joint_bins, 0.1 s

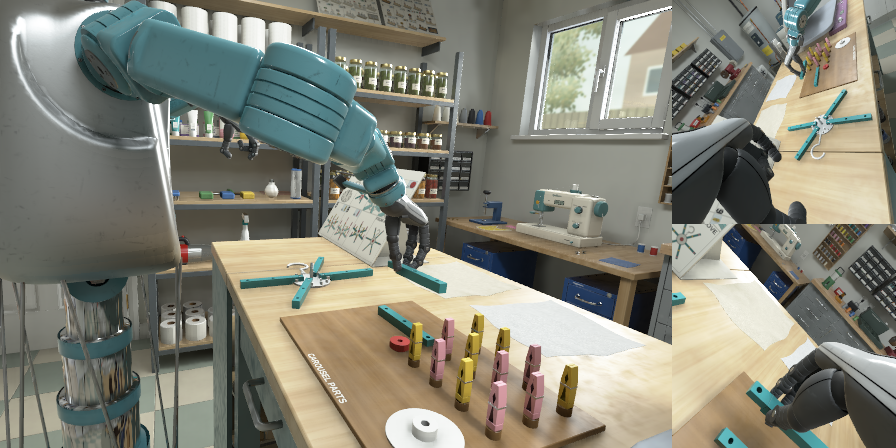R joints 41 73 -54 114 41 -60 57, 457 -378 113, -1 -1 -100, 99 -16 -1, 11, tips 13 34 126, 22 60 128, 3 59 128. L joints 69 60 -53 127 88 -73 3, 382 172 276, 0 0 -100, -49 87 0, 36, tips 15 -12 112, 15 -82 113, 6 -44 74. Torso joints 432. Base. Camera -95 -855 316, 62 76 -19, 78 -62 5

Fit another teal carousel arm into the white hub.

132 116 123 132 124 120 124 0 128 128 128 128 128 128 128 128 128 128 128 128 128 128 128 128 95 128 128 128 128 128 128 128 128 128 128 128 128 128
